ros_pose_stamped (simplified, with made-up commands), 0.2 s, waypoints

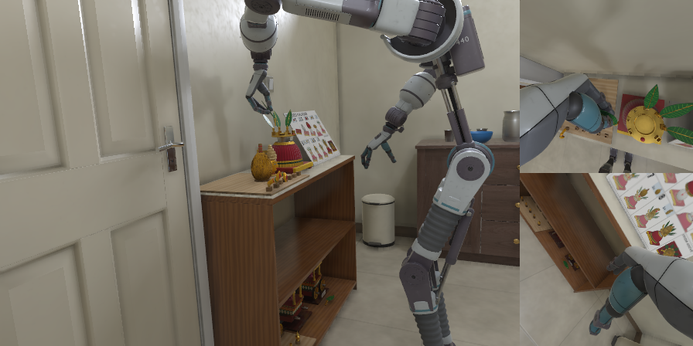R 320 -545 795, -6 -28 -96, 93 34 -16, 119, tips 21 -14 152, 30 130 154, 6 130 154. L 681 1 1112, -39 -34 -85, -68 -52 52, 0, tips 21 -47 154, 34 -65 155, 9 -65 155. Base. Camera -133 1552 1119, 48 -86 -16, -87 -48 -6
right_pose: {position: {x: 0.3203, y: -0.5445, z: 0.7946}, orientation: {x: 0.560, y: 0.816, z: -0.132, w: 0.053}}
right_gripper: {position: 0.1190}
right_thumb: {thumb_x: 0.0213, thumb_y: -0.0137, thumb_z: 0.1519}
right_index: {index_x: 0.0299, index_y: 0.1297, index_z: 0.1536}
right_middle: {middle_x: 0.0058, middle_y: 0.1303, middle_z: 0.1545}
left_pose: {position: {x: 0.6811, y: 0.0013, z: 1.1120}, orientation: {x: 0.866, y: -0.421, z: -0.107, w: 0.247}}
left_gripper: {position: 0.0000}
left_thumb: {thumb_x: 0.0212, thumb_y: -0.0470, thumb_z: 0.1536}
left_index: {index_x: 0.0335, index_y: -0.0645, index_z: 0.1553}
left_middle: {middle_x: 0.0091, middle_y: -0.0653, middle_z: 0.1555}
base: {forward: 0.0000, left: 0.0000, turn_left: 0.000}

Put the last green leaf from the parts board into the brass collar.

right_pose: {position: {x: 0.3202, y: -0.5448, z: 0.7939}, orientation: {x: 0.560, y: 0.816, z: -0.132, w: 0.052}}
right_thumb: {thumb_x: 0.0212, thumb_y: -0.0135, thumb_z: 0.1519}
right_index: {index_x: 0.0300, index_y: 0.1295, index_z: 0.1536}
right_middle: {middle_x: 0.0057, middle_y: 0.1302, middle_z: 0.1545}
left_pose: {position: {x: 0.7065, y: -0.0312, z: 1.1040}, orientation: {x: 0.875, y: -0.402, z: -0.101, w: 0.250}}
left_thumb: {thumb_x: 0.0222, thumb_y: -0.0548, thumb_z: 0.1515}
left_index: {index_x: 0.0326, index_y: -0.0604, index_z: 0.1540}
left_middle: {middle_x: 0.0087, middle_y: -0.0619, middle_z: 0.1540}
base: {forward: -0.0001, left: -0.0001, turn_left: 0.000}
